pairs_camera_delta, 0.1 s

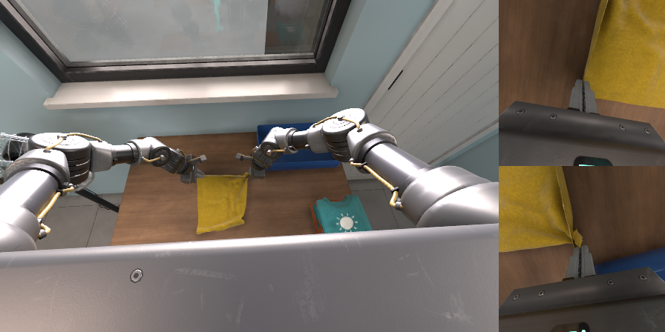R 10 29 914, -24 33 91, -6 -94 32, 2. L -218 42 907, 29 29 91, 5 95 -32, 2. Base. Camera 855, 0 -48 -88

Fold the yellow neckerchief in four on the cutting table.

R: position x=-1 y=-4 z=+11 rotation rx=+1.5 ry=+0.2 rz=+0.4 grip=+3 | L: position x=+0 y=-5 z=+12 rotation rx=+1.6 ry=-0.6 rz=-0.2 grip=+3
